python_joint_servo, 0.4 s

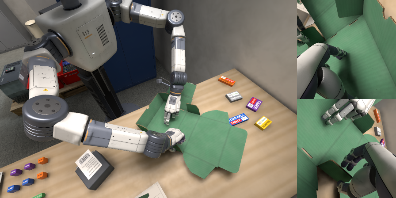R joints 91 33 -125 70 -33 34 78, 648 -174 71, 35 -3 -94, -9 99 -7, 29, tips 15 25 124, 24 69 125, 6 69 125, -10 40 67, -22 39 60. L joints 78 23 -112 81 -76 26 146, 536 -11 15, 3 -3 -100, -18 98 -3, 96, tips 15 12 123, 24 -105 125, 6 -107 125, -10 -40 66, -21 -39 60. Torso joints 752. Base. Camera 716 -387 726, -39 46 -79, 84 53 -11
right.servo_j([1.594, 0.584, -2.190, 1.214, -0.573, 0.588, 1.360])
right.gripper.move(0.029)
right.move_thumb(0.015, 0.025, 0.124)
right.move_index(0.024, 0.069, 0.125)
right.move_middle(0.006, 0.069, 0.125)
right.move_ring(-0.010, 0.040, 0.067)
right.move_little(-0.022, 0.039, 0.060)
left.servo_j([1.354, 0.397, -1.951, 1.415, -1.330, 0.458, 2.542])
left.gripper.move(0.096)
left.move_thumb(0.015, 0.012, 0.123)
left.move_index(0.024, -0.105, 0.125)
left.move_middle(0.006, -0.107, 0.125)
left.move_ring(-0.010, -0.040, 0.066)
left.move_little(-0.021, -0.039, 0.060)
torso.move(0.752)
base.move(0.000, 0.000, 0.000)

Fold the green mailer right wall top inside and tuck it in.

right.servo_j([1.583, 0.577, -2.181, 1.190, -0.567, 0.603, 1.350])
right.gripper.move(0.018)
right.move_thumb(0.015, 0.029, 0.124)
right.move_index(0.024, 0.061, 0.125)
right.move_middle(0.006, 0.063, 0.125)
right.move_little(-0.021, 0.039, 0.060)
left.servo_j([1.331, 0.373, -1.954, 1.371, -1.321, 0.472, 2.525])
left.move_thumb(0.014, 0.008, 0.124)
left.move_middle(0.004, -0.112, 0.126)
left.move_ring(-0.010, -0.041, 0.066)
left.move_little(-0.021, -0.039, 0.059)
torso.move(0.751)
